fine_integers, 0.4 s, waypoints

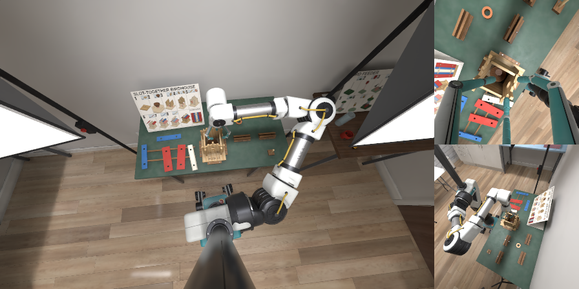R 444 -92 232, -4 -1 -100, -99 11 4, 57, tips 0 -36 200, 30 18 200, -30 17 200. Base. Camera 101 -17 995, 35 -7 -93, -21 -98 0
44440,-9237,23248,20690,-23220,-310,5748,0,-3559,19961,3021,1756,19977,-3030,1728,19980,0,0,0

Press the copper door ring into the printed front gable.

54887,-21618,23367,20799,-23341,-110,5792,0,-3584,19960,3056,1765,19971,-3064,1735,19974,1,-4,1
